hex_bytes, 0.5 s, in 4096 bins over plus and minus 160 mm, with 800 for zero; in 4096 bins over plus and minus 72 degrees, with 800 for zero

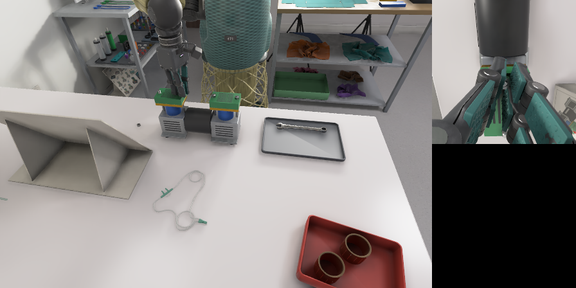R -139 427 679, 0 100 0, -50 0 -87, 8. Base. Camera 603, -4 71 71, 100 5 0

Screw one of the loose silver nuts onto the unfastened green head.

8008008007FB80483FD1C800800800
